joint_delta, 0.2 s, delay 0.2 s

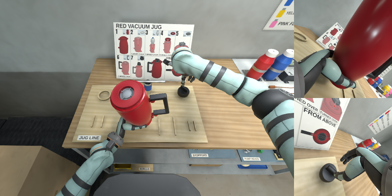R joints 64 37 -55 86 80 -132 150, 568 -194 957, 0 0 -100, 62 -79 0, 36, tips 12 15 104, 17 64 105, 3 64 105. L joints -8 18 -32 115 33 -2 66, 378 25 949, 31 -95 6, -95 -31 -4, 81, tips 11 4 104, 17 -91 101, 3 -88 105. Torso joints 298. Base. Head 0 48. Camera 108 0 1419, 61 0 -79, 0 -100 0

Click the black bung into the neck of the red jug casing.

R500500500500500500500499t500499500m500499500 L506488491501433602433485t504450493i500531503m500526499 B500500500
